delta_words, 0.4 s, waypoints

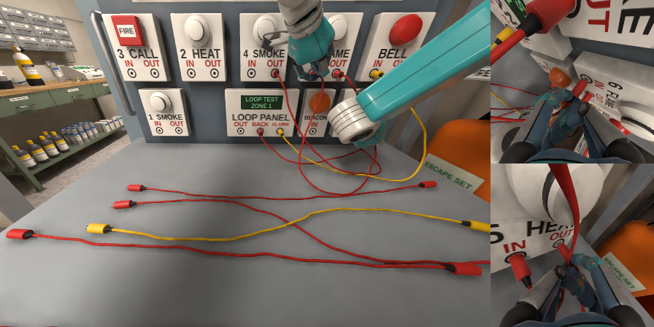R 362 181 444, 71 38 59, 50 31 -81, 0, tips 0 24 79, 7 0 124, 0 -5 96, -10 0 125. L 173 23 448, 53 62 58, -36 -45 82, 0, tips 0 -24 79, 8 0 124, 0 5 96, -8 0 124. Base. Head 0 32. Camera 246, 0 53 85, 100 0 0

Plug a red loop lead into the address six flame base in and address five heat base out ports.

R down 1 away 13 tipaway 0t500499504i500500499m500494490r512500494 L left 2 up 3 away 13 tipaway 0t500500506i496500498m500505490r503500498 B500500500
